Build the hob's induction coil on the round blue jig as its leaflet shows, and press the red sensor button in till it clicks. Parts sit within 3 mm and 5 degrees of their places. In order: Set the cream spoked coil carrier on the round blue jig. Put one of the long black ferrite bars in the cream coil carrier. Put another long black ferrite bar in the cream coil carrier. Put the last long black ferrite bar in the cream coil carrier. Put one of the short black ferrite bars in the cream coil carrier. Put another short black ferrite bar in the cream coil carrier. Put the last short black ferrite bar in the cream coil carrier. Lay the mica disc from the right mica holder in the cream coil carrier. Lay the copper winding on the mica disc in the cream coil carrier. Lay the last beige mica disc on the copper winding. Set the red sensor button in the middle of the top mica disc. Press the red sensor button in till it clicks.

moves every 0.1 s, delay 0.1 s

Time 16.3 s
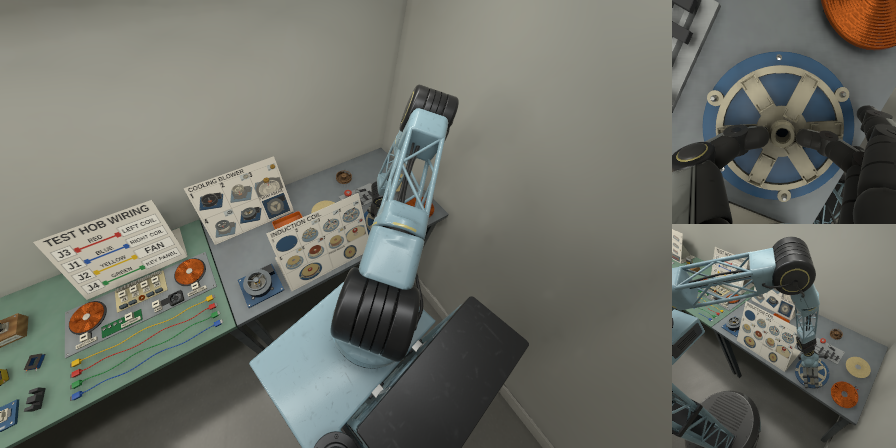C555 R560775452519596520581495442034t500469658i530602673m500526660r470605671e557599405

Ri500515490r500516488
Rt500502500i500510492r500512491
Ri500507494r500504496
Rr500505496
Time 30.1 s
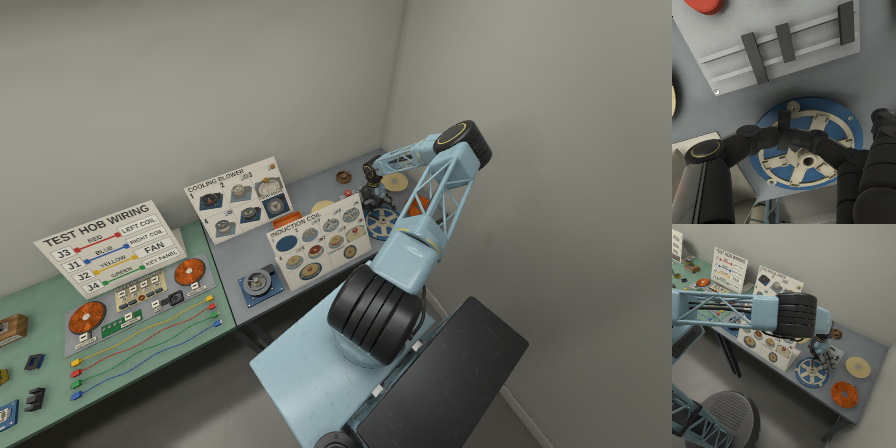C555 R547768465504600500599496514008t500483658i530614666m500514660r470614665e585618394

R525500454500510500500
R515501454500506500500
R508500463499503500500
R503500473e508492492
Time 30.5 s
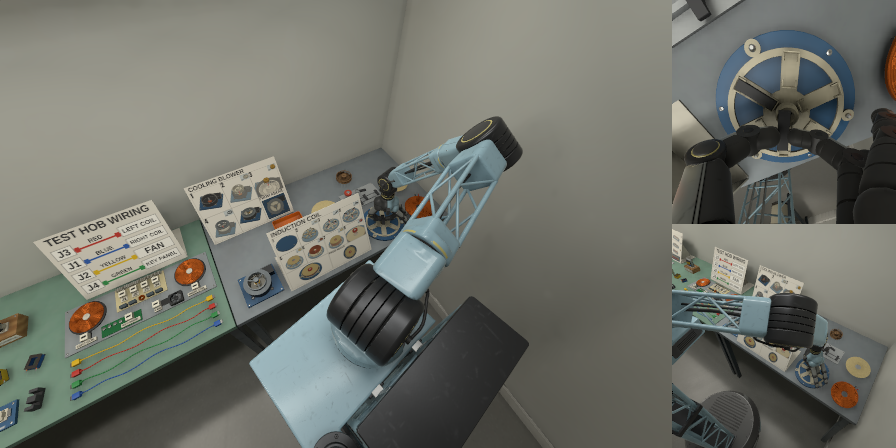C555 R559768446504600500600496499008t500483658i530614666m500514660r470614665e595609386

R501500485
hold
hold
hold
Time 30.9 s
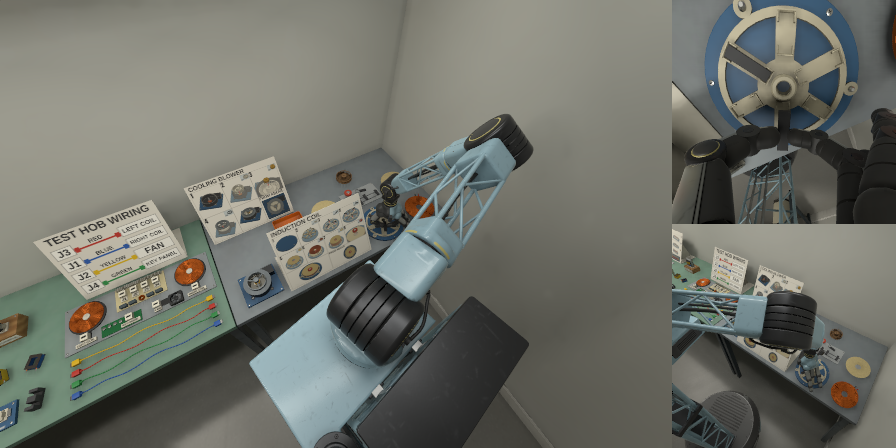C555 R560768439504600499600496498008t500483658i530614666m500514660r470614665e597607384

hold
R500509500
R500517499499499501500
R499517499
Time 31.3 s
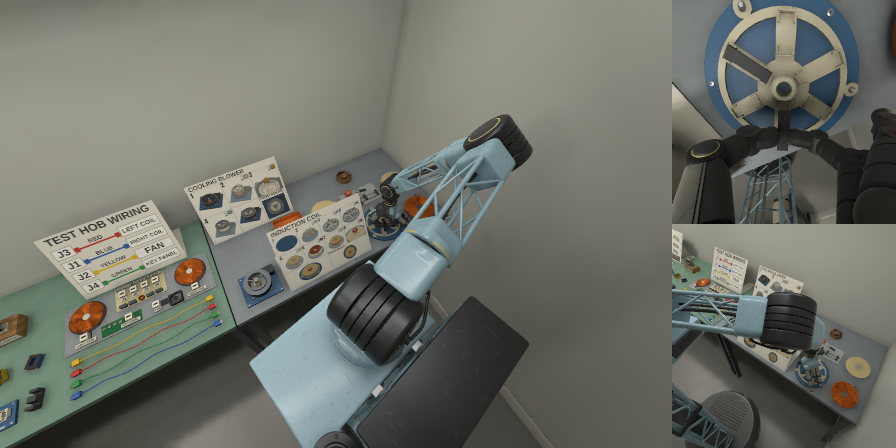C555 R560770439504600499600496498008t500483658i530614666m500514660r470614665e597608384

R500509500
R500504501
R500502501
R499501501
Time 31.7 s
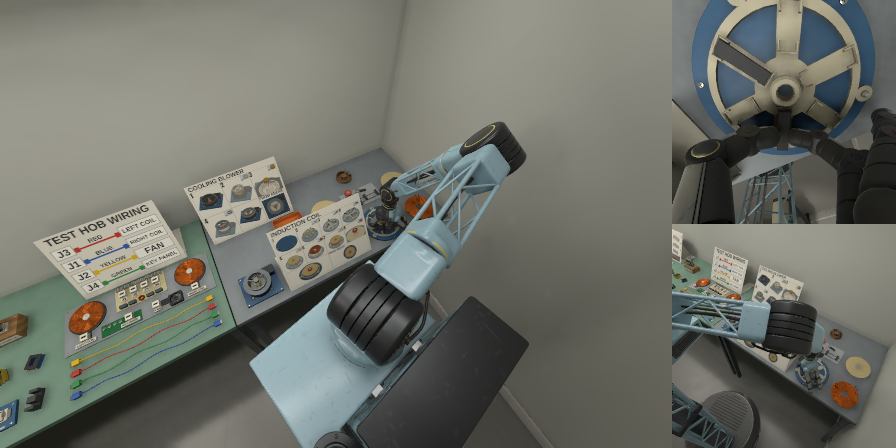C555 R560775439503600498600497499008t500483658i530614666m500514660r470614665e597613385

R499501499
hold
R501500498
R502501499
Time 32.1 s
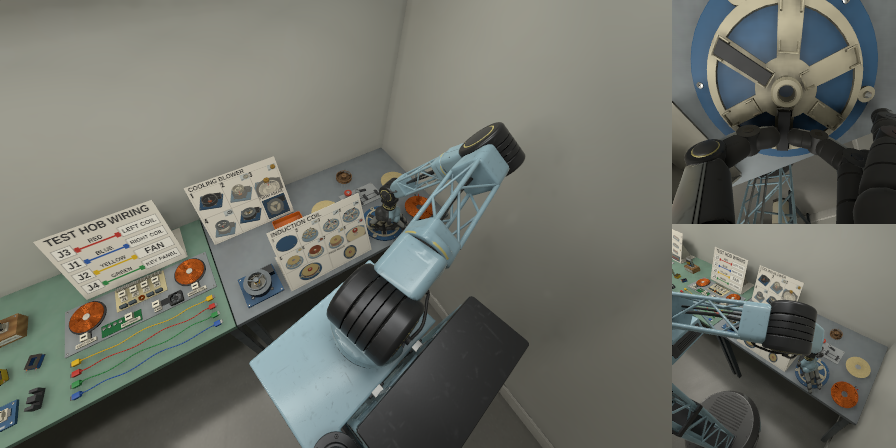C555 R560775438503600498600497499008t500483658i530614666m500514660r470614665e597613385

R501501501
R500501502
R499501502
R499501500
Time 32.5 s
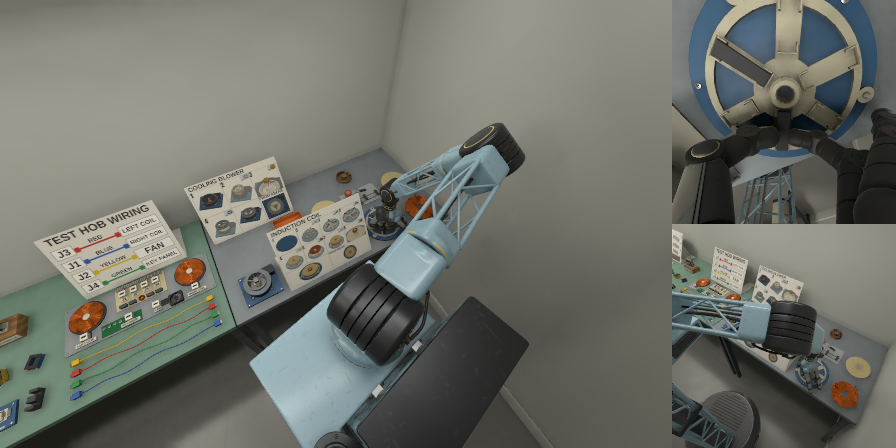C555 R560776439503600498600497499008t500483658i530614666m500514660r470614665e597613385

R499501499m500499500
Rt500501500
R500501499t500499500m500501500
hold
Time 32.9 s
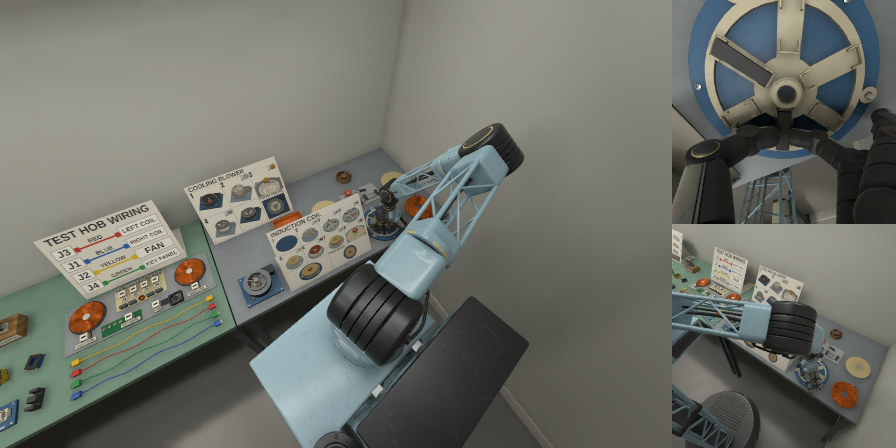C555 R560776439503600498600497499008t500483658i530614666m500514661r470614665e596614385

Rt500498500m500501500
Rt500498500m500502500
Rt500498500i500501500m500502500r500501500
R500497500i500505496r500505496
R500486501i500507494r500508494
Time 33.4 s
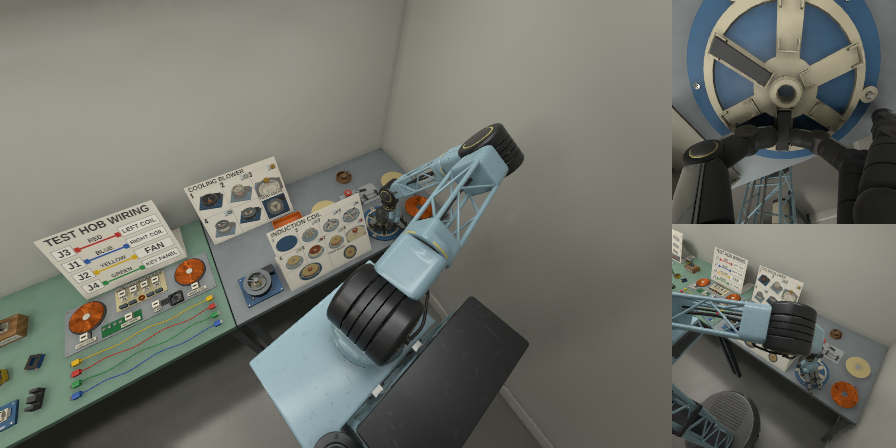C555 R560776438503600498600497499012t500481659i530615665m500516660r470615665e597614385

R499476505i500508494r500508494
R495475520i500506495r500506495
R490482536500498500500t500500499i500504497
R481491550500493499500i500502498r500501499
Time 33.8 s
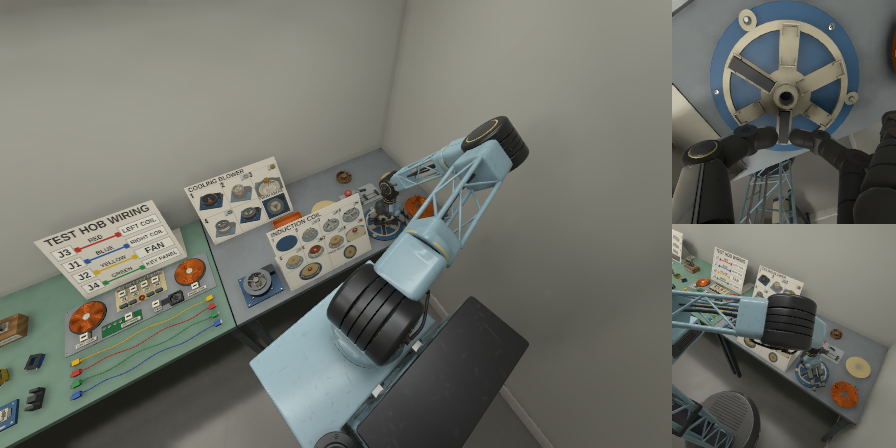C555 R559767445503600498600497499013t500481658i530623659m500516660r470623658e596609385

R474497555501488498500i500501499
R466498554501483498500r500503497
R462498551502480498500i500504496r500504496
R462499548502479497500
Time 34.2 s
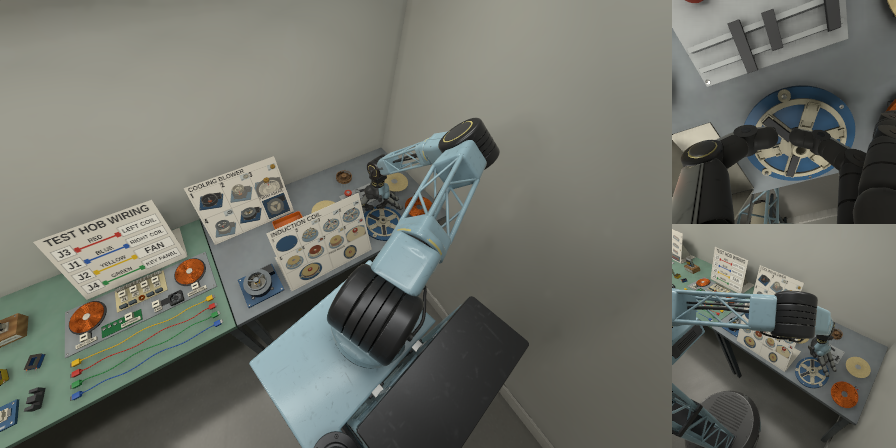C555 R547765467505600499598495519012t500481658i530621660m500516660r470622660e586616394

R465499544502480497500r500503497
R472500534502485498500
R481499523502490498500
R491500511502494499500i500504496
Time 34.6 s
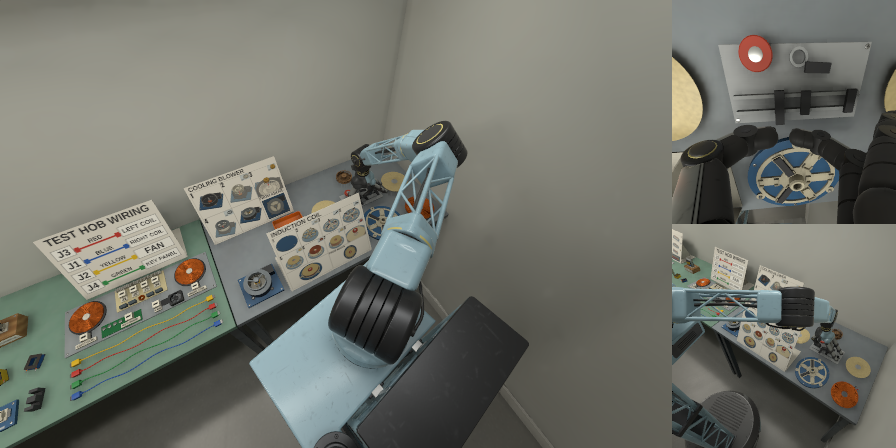C555 R534765484508600503590492543013t500481658i530622659m500516660r470620661e571624402

Rr500503497
R501500500
hold
R500501500r500503497
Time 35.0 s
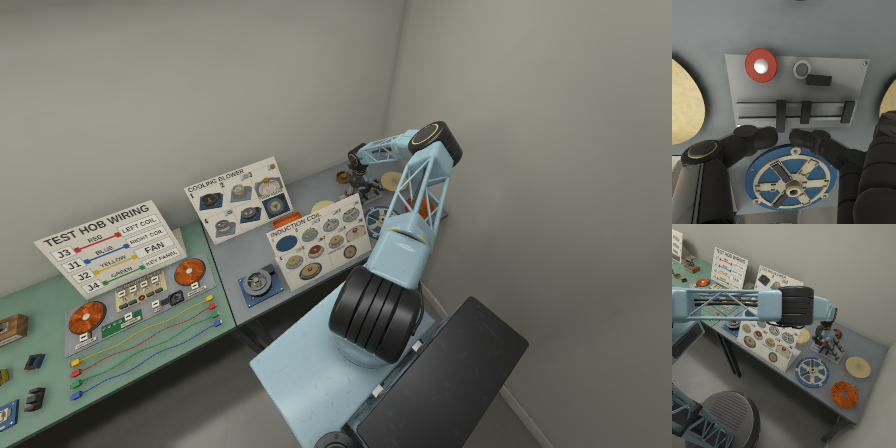C555 R532765486508600504588491546013t500481658i530622659m500516660r470619662e568625404

R500510500r500506495
R500519500
R500522500
R500518500
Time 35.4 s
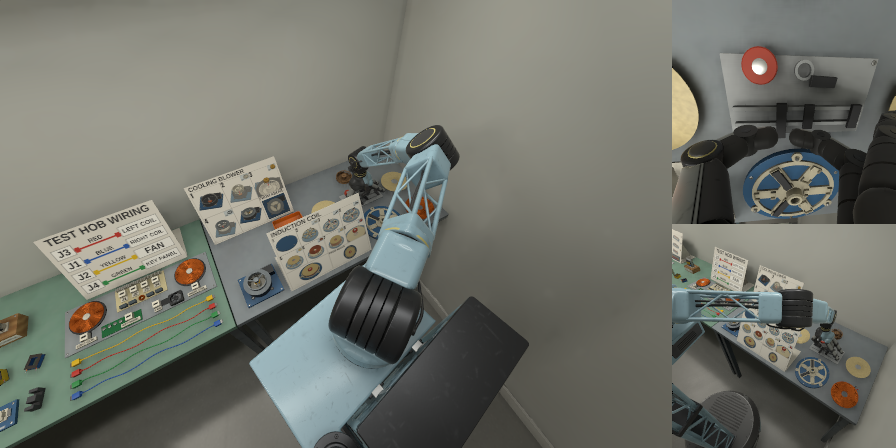C555 R532770486508600504588491546013t500481658i530622659m500516660r470623659e568628404

R500514500
R499511500
hold
hold
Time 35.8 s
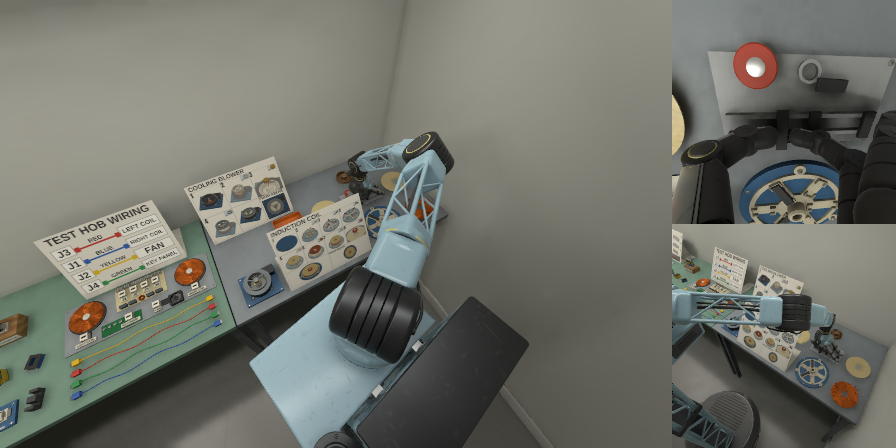C555 R532776486508600504588491546013t500481658i530622659m500516660r470624657e566633404

hold
R500500499t500502500i500503497m500498499
Rt500505500m500495499
Rm500495500
Rt500504500i500503497m500495500
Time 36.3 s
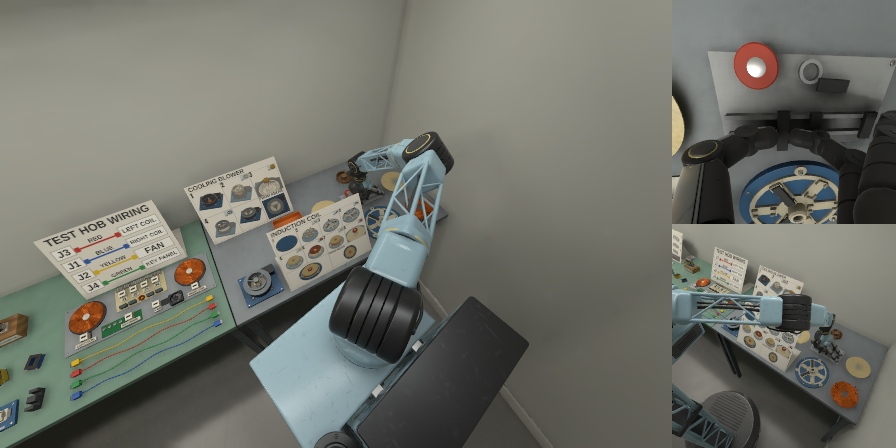C555 R532776486508600505588491546010t500482658i530621660m500515660r470624657e566633404

Rt500500499m500498499
Ri500501499m500497498r500498502
Ri500499500r500496503
R500500500i500499501m500498498r500495504
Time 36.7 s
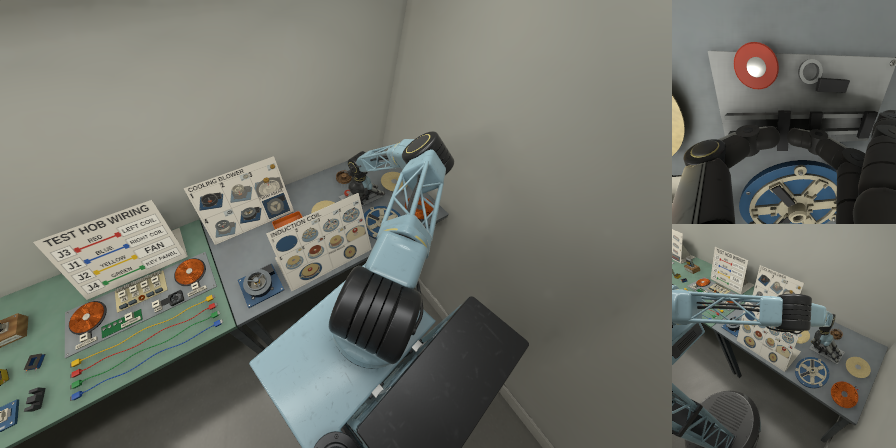C555 R532776486508600505588491546008t500483658i530620661m500514661r470624658e566633404

Rt500502499m500497498
Ri500502499r500495504
Rr500494504
R500498500
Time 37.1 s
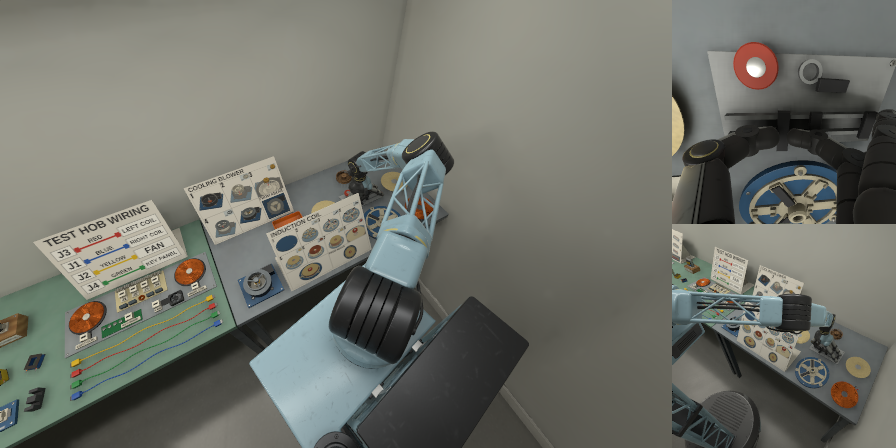C555 R532776486508600505588491546008t500482658i530618663m500513660r470618663e566633404

R500489500i500499501r500497502
R501480499500501500500i500497502
R507478495500508500500
R514483490500516500500i500499500
